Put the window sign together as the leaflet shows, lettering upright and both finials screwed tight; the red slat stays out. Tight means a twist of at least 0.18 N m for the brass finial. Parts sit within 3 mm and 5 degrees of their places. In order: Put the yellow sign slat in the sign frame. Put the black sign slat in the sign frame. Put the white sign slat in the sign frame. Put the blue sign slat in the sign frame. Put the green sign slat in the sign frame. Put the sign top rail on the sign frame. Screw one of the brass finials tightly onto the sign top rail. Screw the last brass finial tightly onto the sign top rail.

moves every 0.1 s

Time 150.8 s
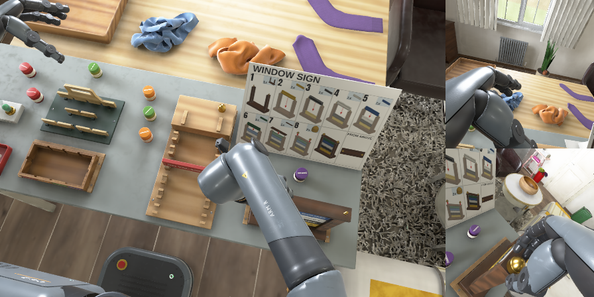C570 R527695296501600500599499513035t517521624i526572625m506572624r487540566e533611217 L419637365574567508513498401096t517513622i529394623m506393625r482393621e316653310

R499500499500448500500
R499499499500451500500e479493452
R500499499501470500500
R501499500502489501500
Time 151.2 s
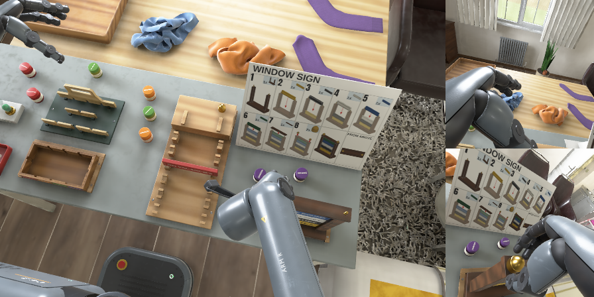C570 R527695296502600500571499570035t517521624i526572625m506572624r487540566e526608200 L419637365574567509513498401096t517513622i529394623m506393625r482393621e316653310

hold
hold
R499500501500503500500t500504500i500497500m500498501
R499501500500504500500t500506500i499494500m500492501
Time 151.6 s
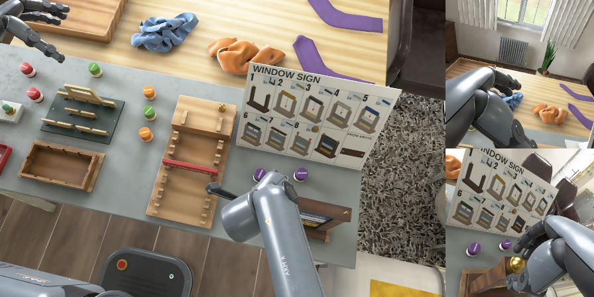C570 R527695296501600501571499571034t517522624i526572625m506572624r487540566e526608199 L419637365574567509513498401096t517513622i529394623m506393625r482393621e316653310

R499501500500503500500m500490500
R500501500500503500500t500505500i499494500m500494500
R500500501500505500500t500505500i499495500
R500500501500510500500
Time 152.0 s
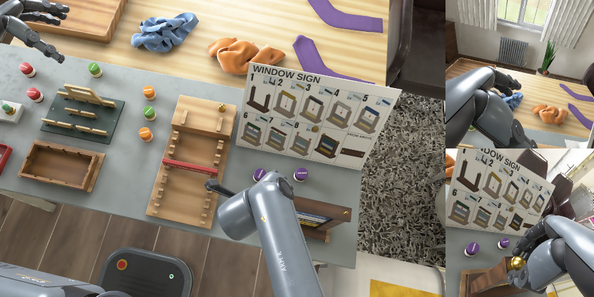C570 R527696296501600501575499567021t516527624i525565625m506565625r487540566e527609201 L419637365574567509513498401096t517513622i529394623m506393625r482393621e316653310

R500500500500520500500t501506498i500497499m500495498
R500500500500531500500t502517494i499492497m500490496r500501498
R500500501500543500500t503523492i499489496m500487495r500500497
R500500501500551500500t503519494m500489496
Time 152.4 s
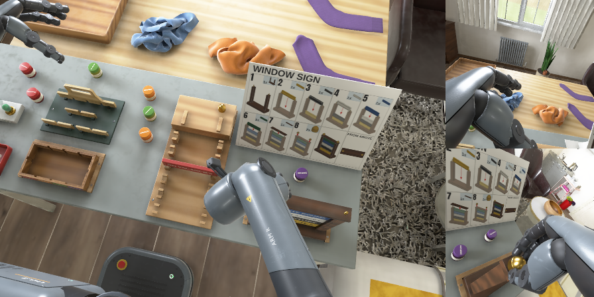C570 R527696296501600501596499528017t516530623i525564625m506563625r487541565e532610213 L419637365574567509514498401096t517513622i529394623m506393625r482393621e316653310

R501499501500554500500t503520494i499489497m500489496r500500497
R501499501500555500500r500500497e507508551
R500500500500555500500i499490497
R500500500500555500500t503518494i499491497m500491496r500500497
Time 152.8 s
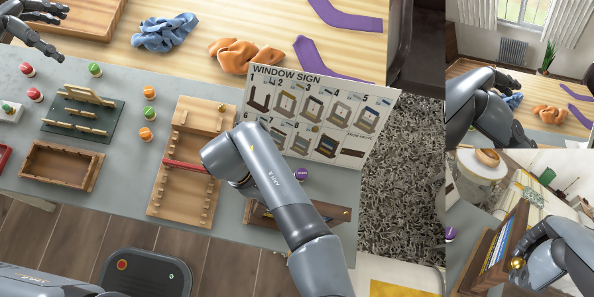C570 R527696296501600501587500451017t516530623i525563625m506563625r487540561e535614233 L419637365574567509514498401096t517513622i529394623m506393625r482393621e316653310

R500500499500555500500t503516495i499492497
R500500499500555500500t502514496i499493498m500492497r500501497
R500500499500554500500m500493497
R500500499500554500500r500501498e500505505
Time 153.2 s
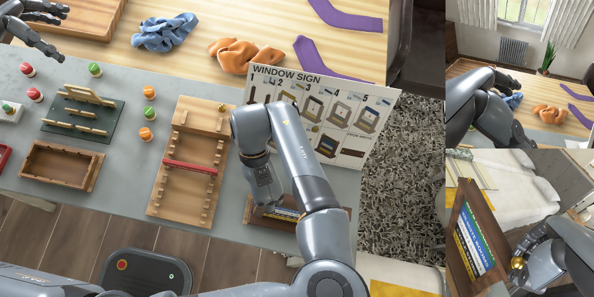C570 R527696296501600500533500406017t517529623i525563625m506563625r487541559e535619242 L419637365574567509514498401096t517513622i529394623m506393625r482393621e316653310

R500500499501554500500r500501499
R500500499501554500500
R500500498501555500500
R499500498501555500500
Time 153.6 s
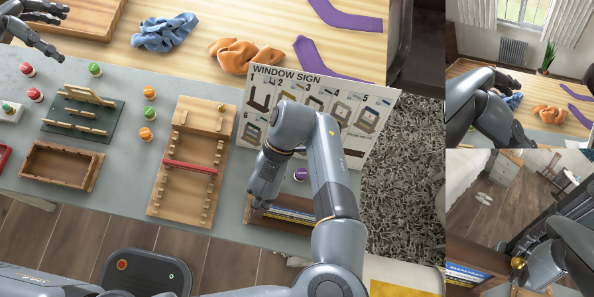C570 R527696296501600499446500416017t517529623i525563625m506563624r487542557e536620239 L419637365574567509513498401096t517513622i529394623m506393625r482393621e316653310

R499500498501554500500
R499500498501554500500
R499500499502554500500
R499500499502554500500
